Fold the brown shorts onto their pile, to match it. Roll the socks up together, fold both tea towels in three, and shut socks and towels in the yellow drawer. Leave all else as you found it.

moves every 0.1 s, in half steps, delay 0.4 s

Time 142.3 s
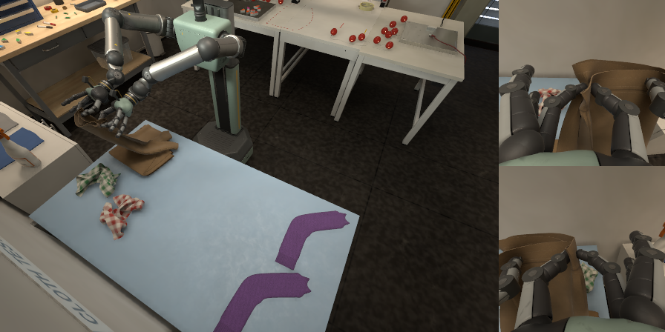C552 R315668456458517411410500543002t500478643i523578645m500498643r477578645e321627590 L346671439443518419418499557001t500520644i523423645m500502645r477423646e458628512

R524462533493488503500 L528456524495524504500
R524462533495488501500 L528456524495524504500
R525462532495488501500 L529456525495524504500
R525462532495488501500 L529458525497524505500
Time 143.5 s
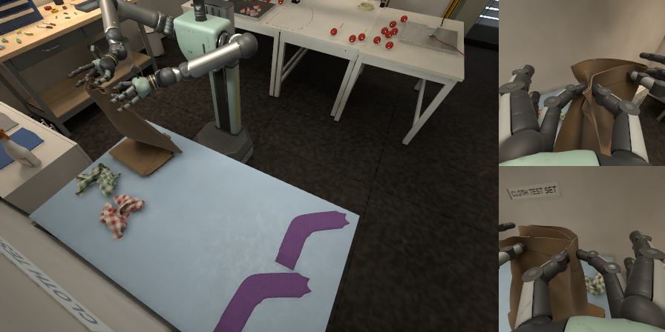C552 R332643476484506401401500516001t500478644i523578645m500497643r477578645e311615614 L364644455409506460460500592001t500520644i523423645m500502645r477423646e498624513

R528462531497486501500e497490528 L530456523499524502500
R530462532497486501500 L528456524500524504500
R530464532497486501500 L529458522500524504500
R531464530497486501500 L529460522499524502500
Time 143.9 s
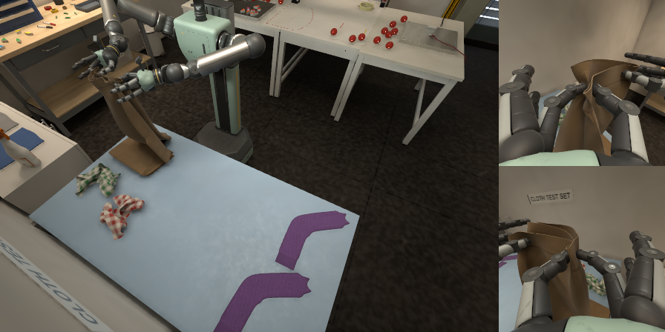C552 R338637481493504400400500507001t500478644i523578645m500497643r477578645e308614622 L369636460403504474474499597001t500521644i523422645m500502645r477423646e506625515

R529466529497488501500 L527458521499524502500e503500502
R529466529496488500500 L527458521500522504500
R525470524498488499500 L522468518499518502500
R516480516498492499500 L515478514499512502500
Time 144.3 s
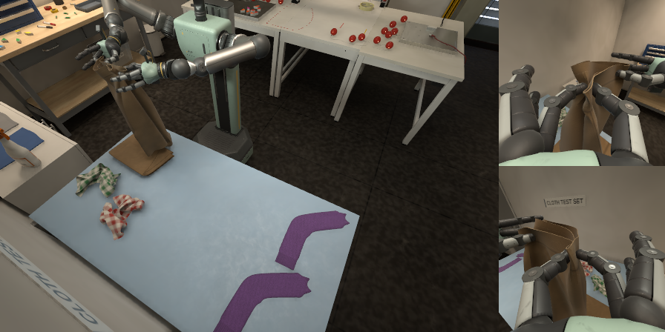C552 R345629488503502400400500497001t500478644i523578645m500497643r477578645e307612628 L375627464400502492492499600001t500521644i523422645m500502645r477423646e510627516

R507490509 L509488508499506502500
hold
hold
hold
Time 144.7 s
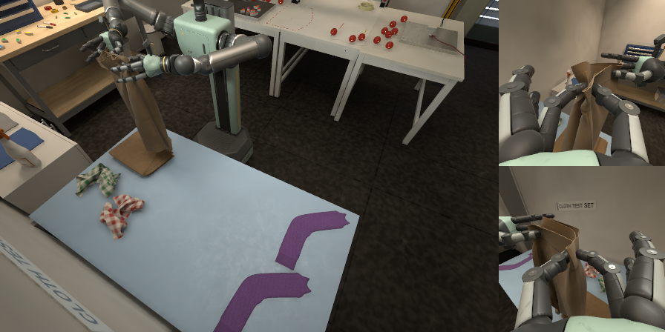C552 R350623492511500401401500489001t500478644i523578645m500497643r477578645e307612633 L380620468400500505505500600001t500521644i523422645m500502644r477423646e511627517

hold
hold
hold
hold
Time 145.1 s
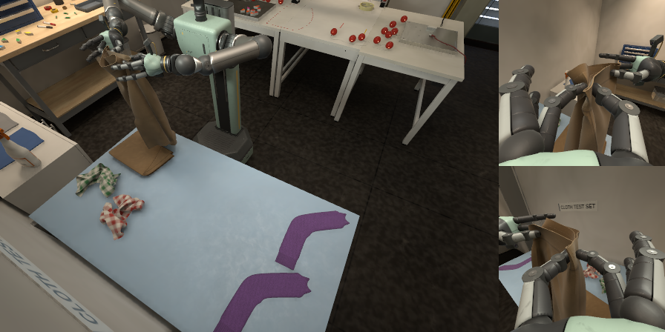C552 R350623492511500401401500489001t500478644i523578645m500497643r477578645e307612633 L380620468400500506506500600001t500521644i523422645m500502644r477423646e511627517

hold
hold
hold
hold
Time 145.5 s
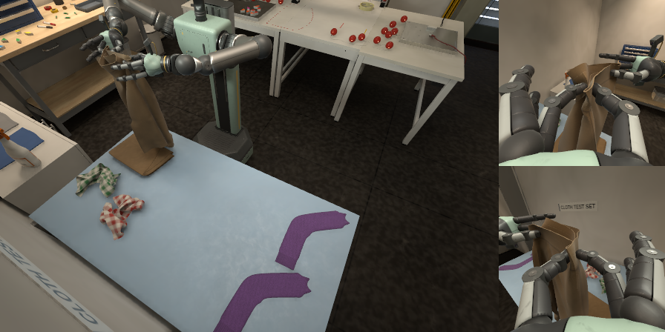C552 R350623492511500401401500489001t500478644i523578645m500497643r477578645e307612633 L380620468400500506506500600001t500521644i523422645m500502644r477423646e511627517

hold
hold
hold
hold
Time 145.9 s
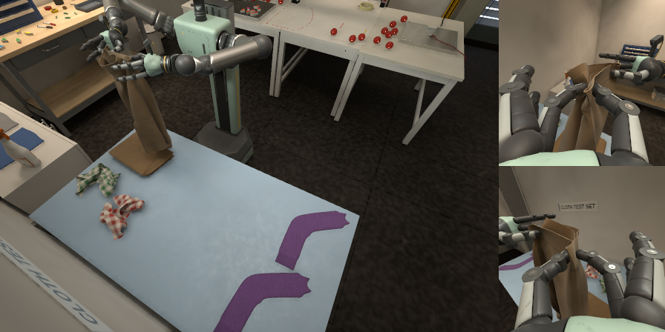C552 R350623492511500401401500489001t500478644i523578645m500497643r477578645e307612633 L380620468400500506506500600001t500521644i523422645m500502644r477423646e511627517

hold
hold
hold
hold
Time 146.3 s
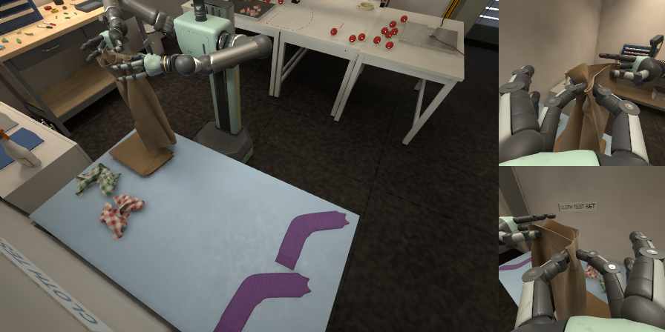C552 R350623492511500401401500489001t500478644i523578645m500497643r477578645e307612633 L380620468400500506506500600001t500521644i523422645m500502644r477423646e511627517

hold
hold
hold
hold
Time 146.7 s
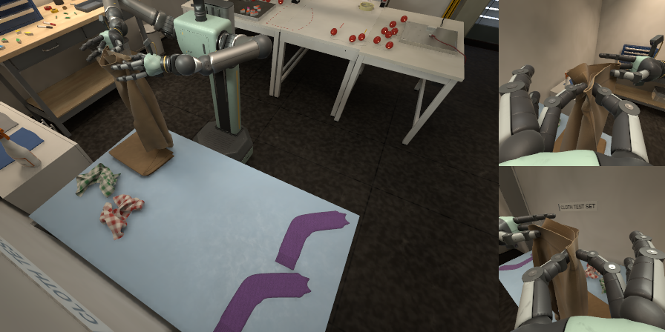C552 R350623492511500401401500489001t500478644i523578645m500497643r477578645e307612633 L380620468400500506506500600001t500521644i523422645m500502644r477423646e511627517

hold
hold
hold
hold
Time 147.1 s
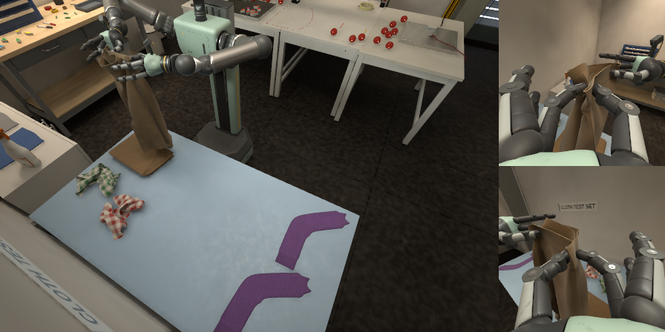C552 R350623492511500401401500489001t500478644i523578645m500497643r477578645e307612633 L380620468400500506506500600001t500521644i523422645m500502644r477423646e511627517

hold
hold
hold
hold
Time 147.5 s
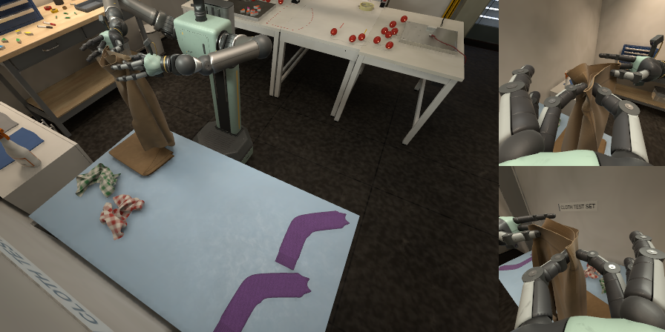C552 R350623492511500401401500489001t500478644i523578645m500497643r477578645e307612633 L380620468400500506506500600001t500521644i523422645m500502644r477423646e511627517

hold
hold
hold
hold
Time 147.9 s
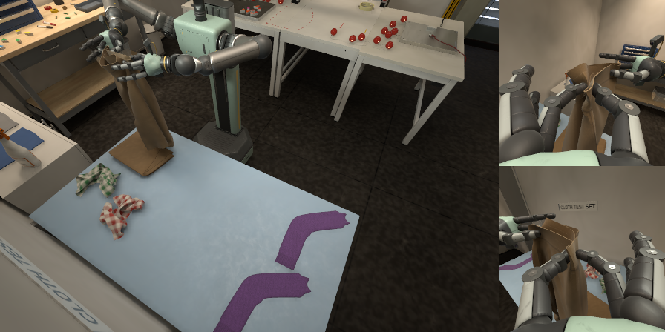C552 R350623492511500401401500489001t500478644i523578645m500497643r477578645e307612633 L380620468400500506506500600001t500521644i523422645m500502644r477423646e511627517

hold
hold
hold
hold
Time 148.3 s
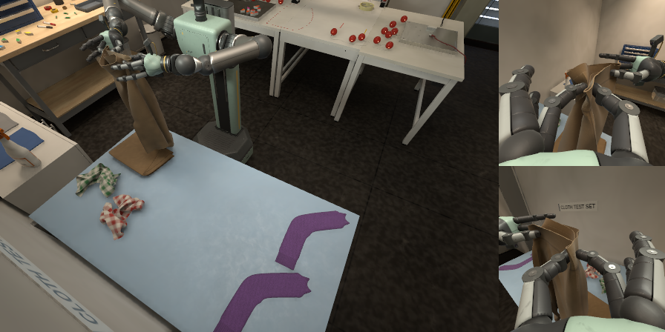C552 R350623492511500401401500489001t500478644i523578645m500497643r477578645e307612633 L380620468400500506506500600001t500521644i523422645m500502644r477423646e511627517

hold
hold
hold
hold
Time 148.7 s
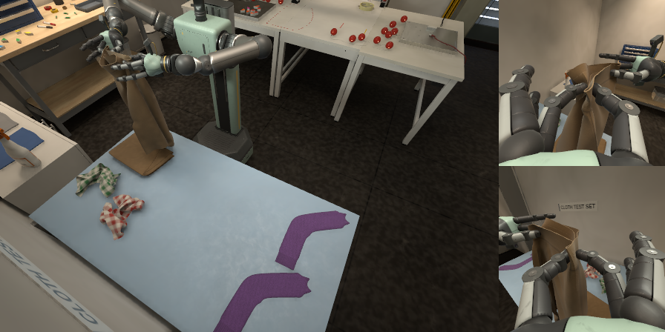C552 R350623492511500401401500489001t500478644i523578645m500497643r477578645e307612633 L380620468400500506506500600001t500521644i523422645m500502644r477423646e511627517

hold
hold
hold
hold
